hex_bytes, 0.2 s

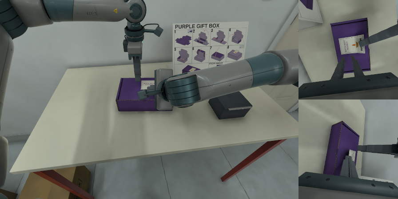R 6 372 435, -29 62 73, -1 -77 64, 0. L -50 351 501, 0 100 3, 2 3 -100, 27. Base. Head 10 45. Camera 476, 0 71 71, 100 0 0

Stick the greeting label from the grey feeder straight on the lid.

7EE7D381E800800800FFF94A80D8CD800800800C9E800800800800800
